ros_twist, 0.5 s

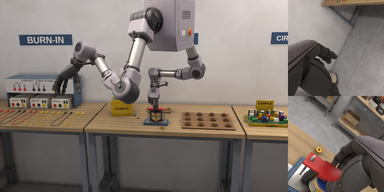R 215 -270 103, 0 0 -100, -35 94 0, 29, tips 15 25 124, 22 69 125, 5 69 125, -12 43 55, -28 40 51. L 361 395 351, -16 28 -95, -99 -2 16, 96, tips 15 12 123, 26 -105 124, 5 -106 125, -16 -106 122, -40 -102 103. Base. Camera -600 1405 686, 46 -85 -26, -88 -47 -2

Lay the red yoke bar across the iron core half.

right_twist: {linear: {x: 0.000, y: 0.000, z: 0.006}, angular: {x: 0.00, y: 0.00, z: 0.04}}
right_gripper: {position: 0.033}
right_thumb: {thumb_x: -0.005, thumb_y: -0.053, thumb_z: 0.014}
right_index: {index_x: 0.002, index_y: 0.031, index_z: 0.008}
right_middle: {middle_x: 0.000, middle_y: 0.029, middle_z: 0.009}
right_ring: {ring_x: 0.000, ring_y: 0.000, ring_z: 0.000}
right_little: {little_x: 0.000, little_y: 0.000, little_z: 0.000}
left_twist: {linear: {x: 0.000, y: 0.000, z: 0.000}, angular: {x: 0.00, y: 0.00, z: 0.00}}
left_gripper: {position: 0.096}
left_thumb: {thumb_x: 0.000, thumb_y: 0.000, thumb_z: 0.000}
left_index: {index_x: 0.000, index_y: 0.000, index_z: 0.000}
left_middle: {middle_x: 0.000, middle_y: 0.000, middle_z: 0.000}
left_ring: {ring_x: 0.000, ring_y: 0.000, ring_z: 0.000}
left_little: {little_x: 0.000, little_y: 0.000, little_z: 0.000}
cmd_vel: {linear: {x: 0.000, y: 0.000}, angular: {z: 0.000}}
